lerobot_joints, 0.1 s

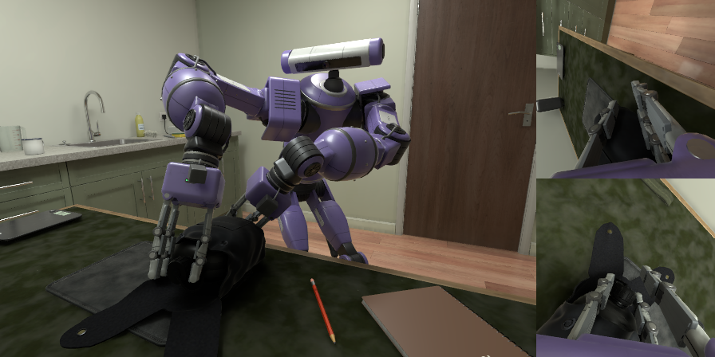R joints -31 122 43 83 -93 49 39, 659 -564 87, 37 -29 -88, -31 -93 18, 43. L joints 112 -2 -61 50 -79 67 -126, 461 -443 57, -39 -58 -71, 5 76 -65, 35. Torso joints 293. Camera 1130 -546 329, -94 28 -22, 29 96 -3
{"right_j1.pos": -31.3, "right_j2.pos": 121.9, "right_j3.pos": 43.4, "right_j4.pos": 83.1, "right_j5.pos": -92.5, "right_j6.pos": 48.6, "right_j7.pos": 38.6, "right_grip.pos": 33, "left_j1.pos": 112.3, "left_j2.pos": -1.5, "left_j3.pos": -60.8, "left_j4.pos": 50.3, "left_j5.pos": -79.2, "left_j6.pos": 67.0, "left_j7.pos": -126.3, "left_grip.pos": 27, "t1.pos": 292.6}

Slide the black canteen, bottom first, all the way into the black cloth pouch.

{"right_j1.pos": -32.3, "right_j2.pos": 123.0, "right_j3.pos": 43.5, "right_j4.pos": 81.2, "right_j5.pos": -88.7, "right_j6.pos": 49.0, "right_j7.pos": 35.8, "right_grip.pos": 22, "left_j1.pos": 112.8, "left_j2.pos": -2.1, "left_j3.pos": -60.3, "left_j4.pos": 48.2, "left_j5.pos": -78.8, "left_j6.pos": 67.7, "left_j7.pos": -128.2, "left_grip.pos": 27, "t1.pos": 292.5}
